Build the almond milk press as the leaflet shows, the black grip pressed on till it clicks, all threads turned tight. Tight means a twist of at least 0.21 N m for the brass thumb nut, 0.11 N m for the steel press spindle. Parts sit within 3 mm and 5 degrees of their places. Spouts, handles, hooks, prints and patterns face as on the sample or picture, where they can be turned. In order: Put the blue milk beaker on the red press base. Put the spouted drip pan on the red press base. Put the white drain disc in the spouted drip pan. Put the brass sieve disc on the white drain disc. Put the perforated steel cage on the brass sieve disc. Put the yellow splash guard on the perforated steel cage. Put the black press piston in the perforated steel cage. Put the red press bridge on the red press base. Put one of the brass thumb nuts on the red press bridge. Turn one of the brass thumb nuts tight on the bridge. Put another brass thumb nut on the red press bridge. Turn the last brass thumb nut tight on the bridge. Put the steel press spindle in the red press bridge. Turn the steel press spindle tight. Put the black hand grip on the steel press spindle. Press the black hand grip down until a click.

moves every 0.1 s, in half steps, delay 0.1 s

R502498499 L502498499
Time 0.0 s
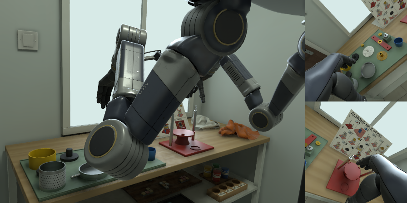C511 R547546519500600500451500587096t515488623i521606624m504606625r487607622l472604602e604551467 L473545438500600500549500413096t515512623i521394624m504394625r487393622l472396602e485546358

B503496500
B510487500
B519476500
B527466500
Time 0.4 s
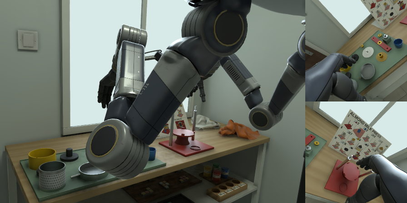C511 R549545524501600501451500587096t515488623i521606624m504606625r487607622l472604602e607551474 L475545443500600501549501413096t515512623i521394624m504394625r487393622l472396602e487546364

L508500509 B533459500
B535455500
B534457500
B529463500
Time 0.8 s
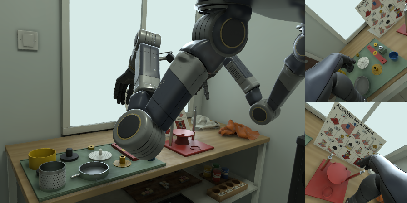C511 R559546549500600499451501587096t515488623i521606624m504606625r487607622l472604602e616551496 L486545467500600500549500413096t515512623i521394624m504394625r487393622l472396602e496546386

B522471500
B514482500
B506493500
hold
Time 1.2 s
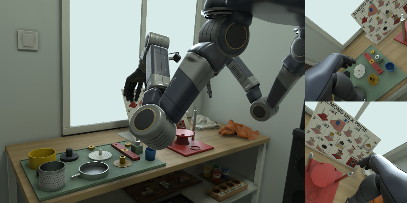C511 R564546559500600499451500587096t515488623i521606624m504606625r487607622l472604602e620551506 L490545477500600500549500413096t515512623i521394624m504394625r487393622l472396602e501546396

R497498493
hold
hold
hold
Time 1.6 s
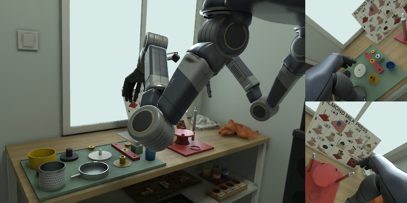C511 R563546557500600500451500587096t515488623i521606624m504606625r487607622l472604602e620551506 L489545476500600500549500413096t515512623i521394624m504394625r487393622l472396602e501546396

hold
hold
hold
hold
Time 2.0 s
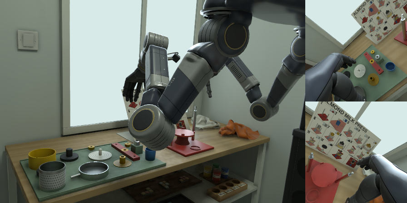C511 R563546558500600500451500587096t515488623i521606624m504606625r487607622l472604602e620551506 L490545476500600500549500413096t515512623i521394624m504394625r487393622l472396602e501546396

R502498499
L503504501
Re493506510 L502512499e498512501
Re490512517 L501520497e496522502
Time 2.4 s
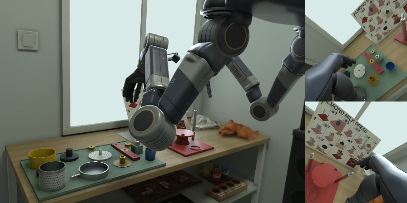C511 R563546558500600500451500587096t515488623i521606624m504606625r487607622l472604602e620551507 L490547477500600500549500413096t515512623i521394624m504394625r487393622l472396602e501548396

Re487514521 L502526499e495528502
R502496499e486514523 L502530499e496532502
Re486516523 L502534499e498536501
Re486516523 L504536498e498536501
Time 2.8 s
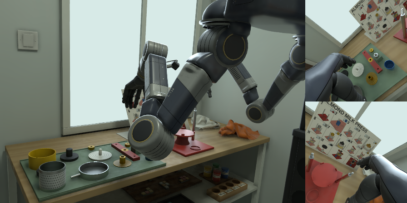C511 R563546558500600500451500587096t515488623i521606624m504606625r487607622l472604602e617555511 L489554477500600500549500413096t515512623i521394624m504394625r487393622l472396602e501555396

Re485514522 L504534498e498536501
Re486512519 L501530497e498532501
Re489510516 L502524499e498526501
R501500497e493508510 L502518499e498518501
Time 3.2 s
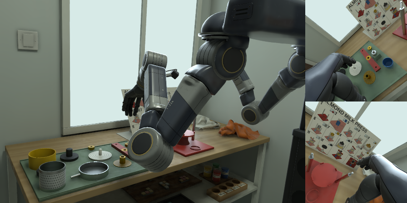C511 R563545558500600500451500587096t515488623i521606624m504606625r487607622l472604602e614558515 L490561477500600500549500413096t515512623i521394624m504394625r487393622l472396602e501562396

Re496504506 L502510499e498510501
hold
hold
hold
hold
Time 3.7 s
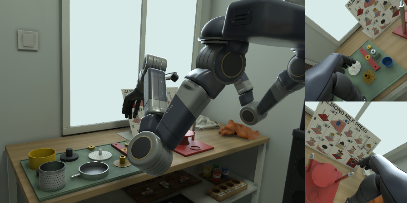C511 R563546558500600500451500587096t515488623i521606624m504606625r487607622l472604602e614558516 L490562477500600500549500413096t515512623i521394624m504394625r487393622l472396602e501563396

hold
Li501500500r500507501l500501501
Li502500500m501500500r500533498l502518507
Lm502500500r502561474l505549500
Li502500500r502554453l507562474
Lr504529453l505542454
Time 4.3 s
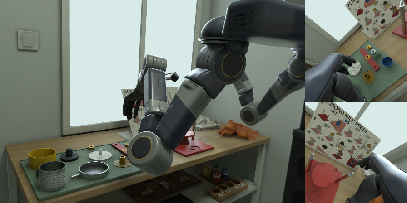C511 R563546558500600500451500587096t515488623i521606624m504606625r487607622l472604602e614558516 L490562477500600500549500413096t515512623i523395624m505394625r486432617l474419609e501563396

Lr502506474l503514460
Lr500501491l500500481
Lr500500495l501500495
R511502500 L505502502500502500500t500493501i500510501m500508500r500499496l501499498
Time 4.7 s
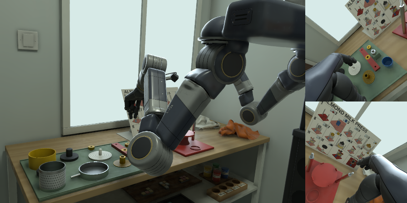C511 R563546558500600500451500587096t515488623i521606624m504606625r487607622l472604602e614558516 L490562477500600500549500413096t515512623i524395624m506394625r490460570l478461562e501563396

R528506499 L509508511500506500500t500488501i500515501m500512500
R545510498 L514518522500510500500t500488501i500513500m500512500
R561512500 L519530533500514500500t500488500i500504500m500511500
R572516499 L524544544501520502500t500494500i500504500m500505500
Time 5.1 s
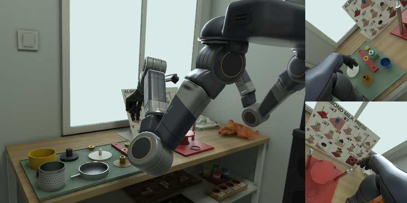C511 R568547558500600500451500587096t515488623i521606624m504606625r487607622l472604602e617561515 L491564479500600500545500411079t515501624i524409625m506405625r490460566l479461560e501564397

R578518499 L528558553501524502500t500496500m500505500
R582520497 L530568559500526500500t500491500i500506500m500504500r500500499l500500499
R583520496 L530572559500526500500t500499500i500501500m500502500l500501500e511510515
R584520498 L528570555503524501500e506508515
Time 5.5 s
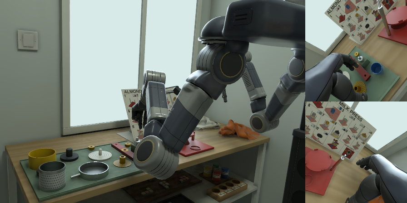C511 R587552558500600500451500587096t515488623i521606624m504606625r487607622l472604602e628568508 L497579493500600499527499404062t515491624i524414625m506413625r490459566l479461559e505568402

R583520496 L523564547503522501500e506508515
R583518496 L518556536502518499500i500499500e506506513
R582518499 L513546525502512499500
R580518498 L509532516
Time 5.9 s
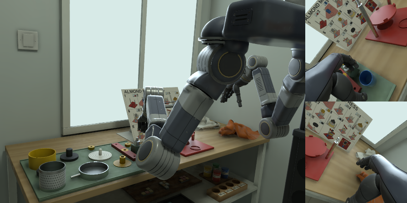C511 R606556558500600500451500587096t515488623i521606624m504606625r487607622l472604602e635572502 L502593502500600500512500401066t515494624i524413625m506413625r490460566l479461560e506569404

R575518498 L504512505501502502500
R565516498
R553512496 L499498498
R538508497
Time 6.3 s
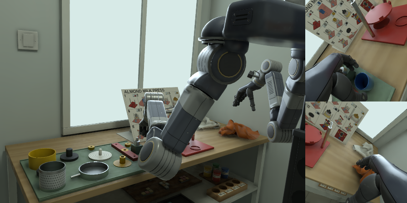C511 R621560558500600500451500587096t515488623i521606624m504606625r487607622l472604602e639574498 L502596504499600500510500400066t515494624i524413625m506413625r490460566l479461560e507570404

R517504499
hold
hold
hold
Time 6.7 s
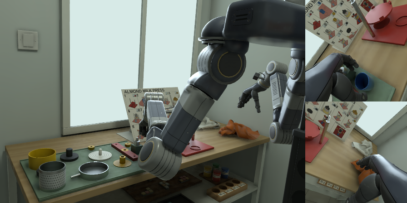C511 R624561558500600500451500587096t515488623i521606624m504606625r487607622l472604602e639574497 L502596504499600500510500400066t515494624i524413625m506413625r490460566l479461560e507570404

R501498497
hold
R503496497 L503498497
hold
hold
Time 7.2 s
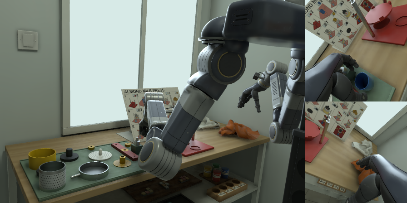C511 R625561557500600500451500587096t515488623i521606624m504606625r487607622l472604602e639574497 L502596504499600500510500400066t515494624i524413625m506413625r490460566l479461560e507570404

hold
L499518498
L497534499
L499536498
L500530500
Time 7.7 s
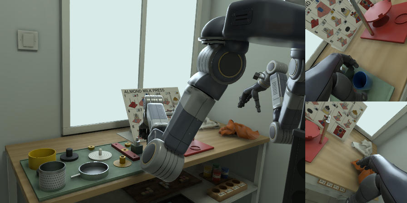C511 R625561557500600500451500587096t515488623i521606624m504606625r487607622l472604602e640574497 L502600504499600500510500400066t515494624i524413625m506413625r490460566l479461560e510571403

L500518500
L501504497
hold
hold
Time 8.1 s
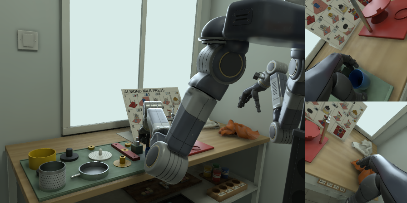C511 R625561557500600500451500587096t515488623i521606624m504606625r487607622l472604602e640574497 L502604504499600500510500400066t515494624i524413625m506413625r490460566l479461560e511572403

Lt500496500i500504500m500504500
Lt500495500i500505500m500505500
Lt500495500i500505500m501505500
Lt500495500i500505500m501505500
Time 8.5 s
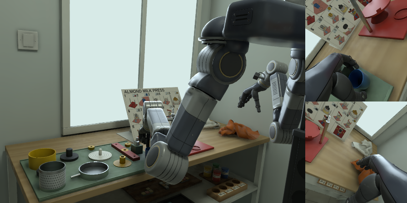C511 R625561557500600500451500587096t515488623i521606624m504606625r487607622l472604602e639574497 L502604504499600500510500400058t515490624i524417625m506417625r490460566l479461560e511572403

Lt500496500i500505500m500505500
Lt500496500i500505500m500505500
Lt500496500i500505500m500505500
Lt500496500i500505500m500505500
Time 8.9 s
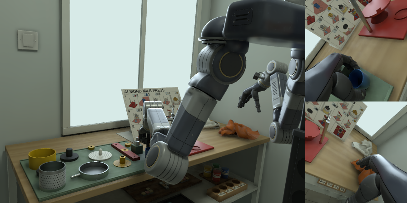C511 R625561557500600500451500587096t515488623i521606624m504606625r487607622l472604602e639574497 L502604504499600500510500400046t515485624i524424625m506424625r490460566l479461560e511572403

Lt500496500i500505500m500505500
Lt500501500i500505500m500505500
Lt500496499i500502499m500501499
Lt500489498i499503499m500503498r500500498l500499498
Lt501483497i499504499m500504498r500500497l501500497
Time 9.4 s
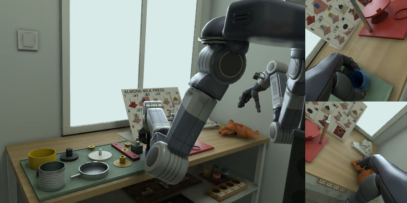C511 R625561557500600500451500587096t515488623i521606624m504606625r487607622l472604602e639574497 L502604504499600500510500400042t515484624i524427625m506427625r490460566l479461560e511572403

Lt501485498i499506499m500506498l501500497
L502498499i499508499m500507499r500500497l501500497
L509490505500502500500r499500497
L518482512500506500500l500500498
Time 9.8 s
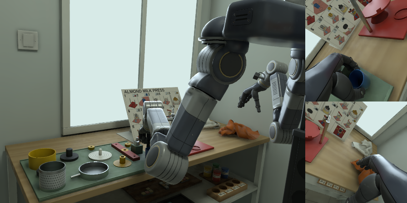C511 R625561557500600500451500587096t515488623i521606624m504606625r487607622l472604602e639574497 L502603504499600500510500400040t515482624i524427625m507427625r491460562l480461556e511572404

L533478521500510500500t501486498r500500497l500500498
L548478529500514500500
L561476541500518500500r500499497l500499498e468486547
L573476547500520500500e465482559
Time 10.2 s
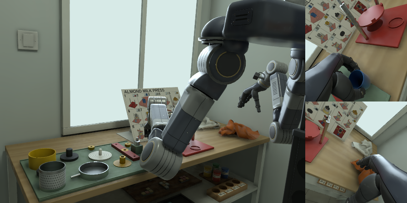C511 R625560557500600500451500587096t515488623i521606624m504606625r487607622l472604602e639574497 L511599510499600500501500400040t515482624i524427625m507427625r490460559l479461553e505569411

L579478551502522499500e469480568
L580480553502522499500r500499499l500499499
L580478554502522499500
L582478554500524500500
